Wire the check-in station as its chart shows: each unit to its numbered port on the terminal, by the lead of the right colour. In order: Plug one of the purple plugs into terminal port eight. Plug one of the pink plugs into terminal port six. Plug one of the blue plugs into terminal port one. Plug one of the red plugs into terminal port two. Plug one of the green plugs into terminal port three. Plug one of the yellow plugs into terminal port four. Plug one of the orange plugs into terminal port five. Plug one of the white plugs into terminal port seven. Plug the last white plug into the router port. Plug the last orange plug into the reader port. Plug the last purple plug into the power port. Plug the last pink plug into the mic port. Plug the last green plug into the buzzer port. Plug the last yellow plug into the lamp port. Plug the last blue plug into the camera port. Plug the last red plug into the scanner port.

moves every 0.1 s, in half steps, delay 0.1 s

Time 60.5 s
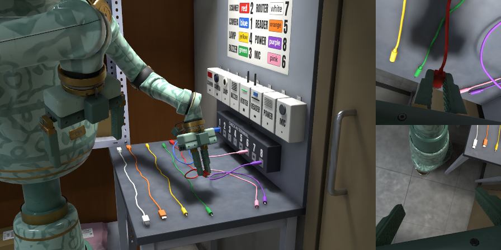C517 R454562412488593534571485568110e395521365 L505622528523592470580499560016e451560607

L469458608500450502500
L503472617502448500500
L530484619502446500500e481422548
L548494620500448500500e485442531
L556502620502450500500e485462521
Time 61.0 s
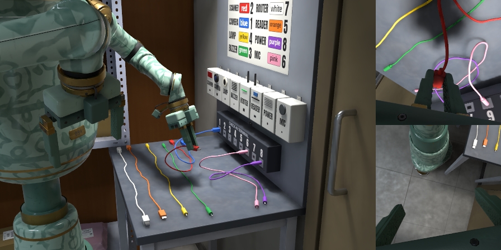C517 R454562412488593534571484568110e395521365 L503614556533593483545500589016e444539622

L555510623502450500500e480484511
L545514626502448500500e475496506
L532522631502448500500
L521530630502448500500
L511534626502450500500
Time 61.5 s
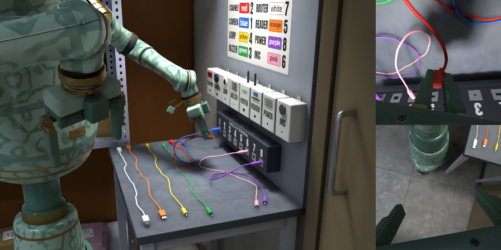C517 R454562412488593534571485568110e395521365 L515618589537593499502501600016e438538624

L505534617502452500500
L510524587502464498500
L520516558502480500500
L530512536502492500500
L536508520
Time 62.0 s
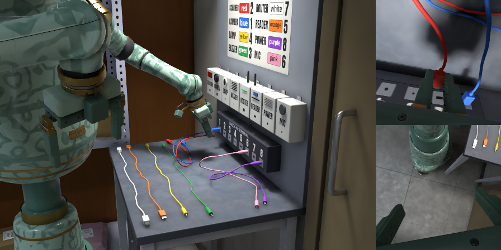C517 R454562412488593534571485568110e395521365 L519624612535593511471500596016e438541623

L524502510500498500500
L509500505
hold
hold
L501498506
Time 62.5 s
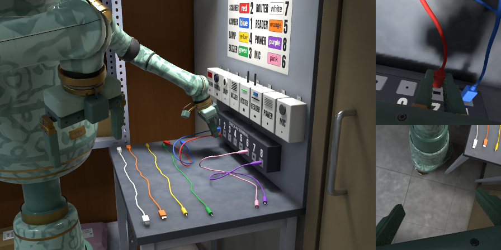C517 R454562412488593534571485568110e395521365 L523625614535593511470500595016e441542622

L504498512498498498500
L508498511
L509498507
hold
hold
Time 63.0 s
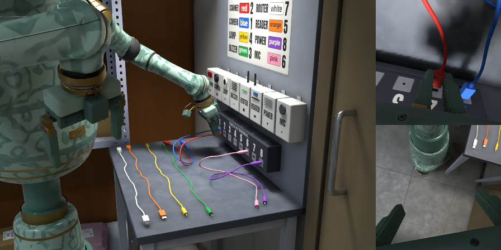C517 R454562412488593534571485568110e395521365 L525625616536593510469501595016e441541622

hold
L500500502
L505500503
L509498505
L511498504
L509500505
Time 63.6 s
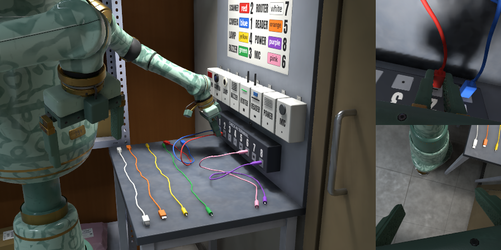C517 R454562412488593534571485568110e395521365 L526625616536593510469501595016e442541622

L511500504
L513500506
L517500507
L517500507
L520500509
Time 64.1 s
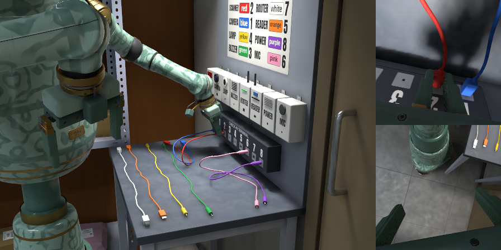C517 R454562412488593534571484568110e395521365 L527625617535593510470501595016e444542621

L517500507
L502500502500500500500
hold
L502500502502500498500
hold
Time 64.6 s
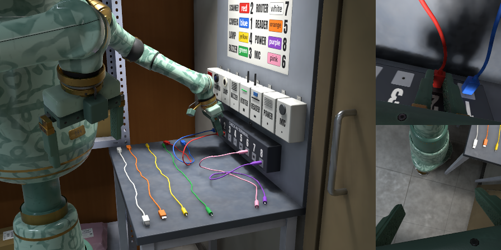C517 R454562412488593534571485568110e395521365 L528625617534593510470501595016e444542621

hold
hold
L500500500
L496498499
hold
